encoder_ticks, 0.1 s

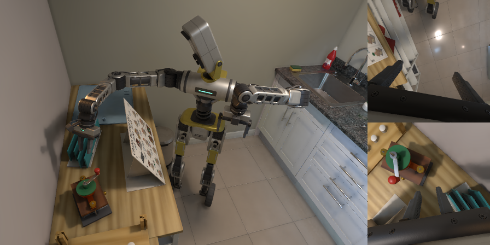R joints 97 57 -89 65 -94 77 11, 586 -450 221, 36 -3 -93, -6 -100 1, 32. L joints 131 45 -101 109 -57 98 -117, 366 171 343, 0 0 -100, 0 100 0, 110. Torso joints 482. Base. Camera 1177 110 1047, -74 -15 -66, -26 96 8
3149,2700,1036,2787,979,2925,2176,32,3536,2556,897,3283,1397,3163,722,110,482,0,0,2048

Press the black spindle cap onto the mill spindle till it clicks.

3149,2700,1036,2786,979,2926,2176,32,3536,2556,897,3283,1397,3163,722,110,482,0,0,2031
